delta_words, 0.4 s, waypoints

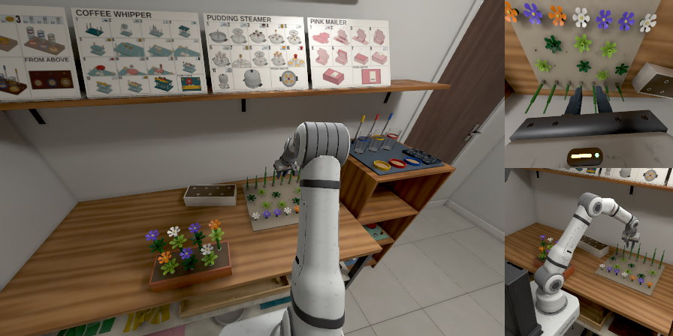R 155 543 725, -11 94 32, -94 1 -35, 26. Base. Camera 765, 0 56 83, 100 0 0

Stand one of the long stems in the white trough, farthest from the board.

R left 51 down 88 away 124 tipaway 16 ccw 12 tipleft 8 B500500500
